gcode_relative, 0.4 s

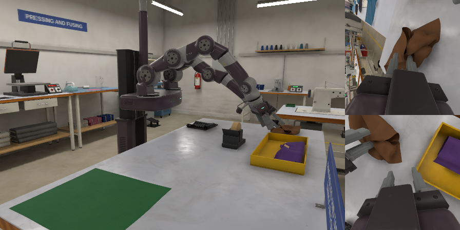R 650 -99 927, 44 21 -87, 44 -90 0, 50. L 722 37 905, 75 -31 -59, -63 -8 -77, 25. Base. Camera 594 -1331 1195, -33 93 -19, 94 33 0

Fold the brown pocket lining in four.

T1 G91 G1 X-0.4 Y0.0 Z0.3
T2 G91 G1 X-0.1 Y-0.1 Z-0.2 A0.0 B0.2 C-0.1 S0.3
